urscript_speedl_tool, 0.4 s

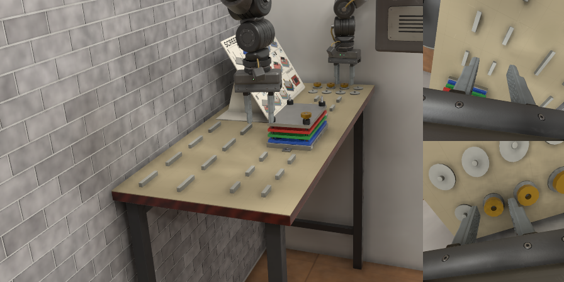R 459 540 2000, 0 100 0, -83 -1 55, 45. L 86 427 1297, 0 100 0, -97 0 26, 44. Base. Camera 569, -3 35 94, 100 9 0

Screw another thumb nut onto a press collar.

speedl(in_tool([0.000, -0.001, 0.018, 0.00, 0.00, 0.00]), a=5) # right
rq_move(151) # right
speedl(in_tool([0.000, 0.000, 0.000, 0.00, 0.00, 0.00]), a=5) # left
rq_move(154) # left
set_base([0.000, 0.000, 0.000])
